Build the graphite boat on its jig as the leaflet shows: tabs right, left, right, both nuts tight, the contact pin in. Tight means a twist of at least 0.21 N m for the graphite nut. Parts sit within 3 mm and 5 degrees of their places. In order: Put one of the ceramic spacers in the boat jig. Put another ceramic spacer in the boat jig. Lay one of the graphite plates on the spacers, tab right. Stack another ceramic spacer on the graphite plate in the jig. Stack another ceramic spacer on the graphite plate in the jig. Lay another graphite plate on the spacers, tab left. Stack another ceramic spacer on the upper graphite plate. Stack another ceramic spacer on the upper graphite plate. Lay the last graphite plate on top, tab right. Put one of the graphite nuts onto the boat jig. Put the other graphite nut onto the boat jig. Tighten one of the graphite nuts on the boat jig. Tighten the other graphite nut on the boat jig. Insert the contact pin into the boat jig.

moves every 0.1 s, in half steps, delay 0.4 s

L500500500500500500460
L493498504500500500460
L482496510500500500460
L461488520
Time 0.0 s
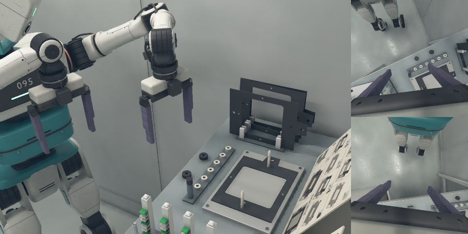C533 R414659473500600500576500565128e354611433 L482664485500600500576500565128e476607559

L440482531500500500460
L424480538500500500460
L416478541501500501460
L413478544e492478528
L413476544e489476526
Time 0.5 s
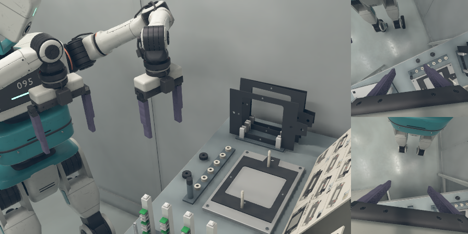C533 R414659473500600500576500565128e354611433 L472661490501600499576500565088e476606563

L413476544e489478523
L413478544e489478517
L414478542e487476513
L414476542e485474510
L412476542e480472506
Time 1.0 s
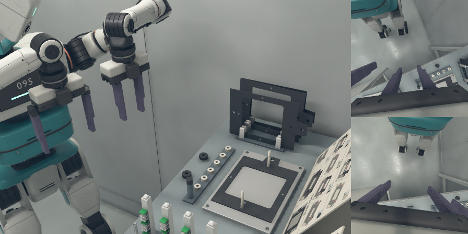C533 R414659473500600500576500565128e354611433 L448655502501600500576500566048e473601571

L412476542e477468503
L414478542e476468502
L419478541e475468500
L434482533e477472500
L455488520
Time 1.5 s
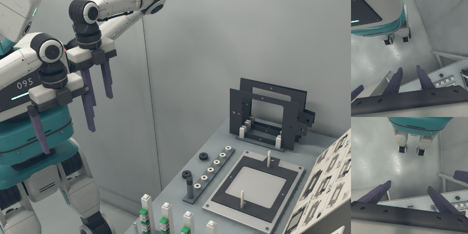C533 R414659473500600500576500565128e354611433 L424648513501600500576500566048e468593574

L475494509
hold
hold
L499500501
hold
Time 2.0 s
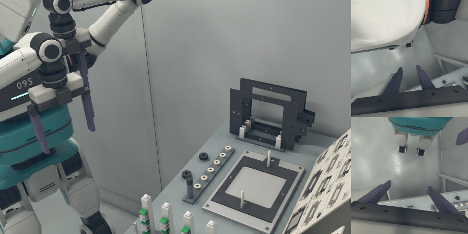C533 R414659473500600500576500565128e354611433 L412645520500600500576500566048e463586574

L500500500 B504500503
B514500511
B528501522
B541501532
B551502540
